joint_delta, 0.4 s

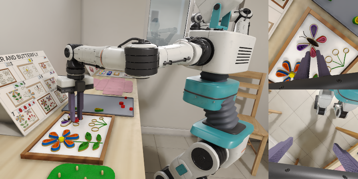R joints -16 138 45 123 -42 80 -125, 312 -203 273, 0 0 -100, 0 100 0, 128. L joints 109 103 -112 97 -95 87 -2, 298 597 45, 0 0 -100, 6 -100 0, 19. Torso joints 320. Base. Camera -318 856 370, 71 -65 -28, -65 -75 9

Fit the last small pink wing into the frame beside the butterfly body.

L487498484495500471494495
